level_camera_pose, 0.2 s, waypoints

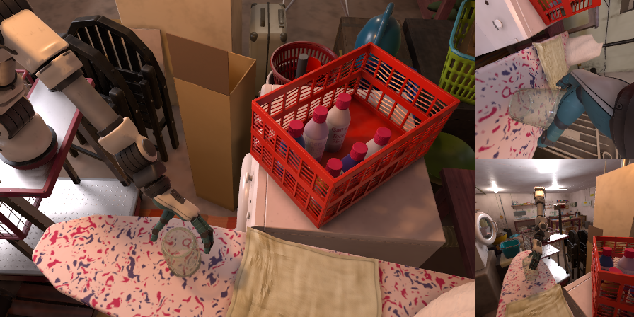R -144 826 371, -11 77 -63, 99 3 -14, 96, tips 15 -20 119, 21 112 122, 4 114 121, -12 114 118. Camera 930, -1 80 60, 100 1 0
R464706343489577437599503486096t500500500i500500500m500500500r500500500

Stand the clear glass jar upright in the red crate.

R464706342493587451600503492096i500504497
